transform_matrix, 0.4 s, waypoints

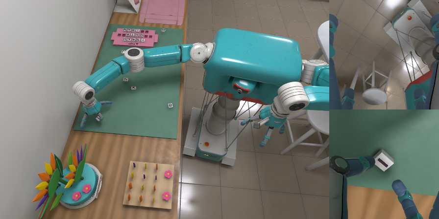R 434 -707 56, 0 0 -100, 44 90 1, 35, tips 0 -24 123, 96 0 108, 0 24 123, -96 0 108. L 417 34 271, 0 0 -100, 0 -100 0, 126, tips 0 73 123, 73 0 123, 0 -73 123, -73 0 123. Base. Camera 845 -262 983, -50 -11 -86, -24 97 2
right matrix: -0.899 0.438 0.003 0.434 0.438 0.899 0.004 -0.707 0.000 0.005 -1.000 0.056; gripper: 0.035; thumb: 0.000 -0.024 0.123; index: 0.096 0.000 0.108; middle: 0.000 0.024 0.123; ring: -0.096 0.000 0.108
left matrix: 1.000 0.001 -0.002 0.417 0.001 -1.000 0.000 0.034 -0.002 0.000 -1.000 0.271; gripper: 0.126; thumb: 0.000 0.073 0.123; index: 0.073 0.000 0.123; middle: 0.000 -0.073 0.123; ring: -0.073 0.000 0.123
base: 0.000 0.000 0.000

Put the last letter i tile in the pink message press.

right matrix: -0.903 0.430 0.010 0.433 0.430 0.903 0.005 -0.708 -0.006 0.009 -1.000 0.028; gripper: 0.032; thumb: 0.000 -0.020 0.123; index: 0.096 0.000 0.109; middle: 0.000 0.022 0.123
left matrix: 1.000 0.001 -0.001 0.417 0.001 -1.000 0.000 0.034 -0.001 0.000 -1.000 0.271
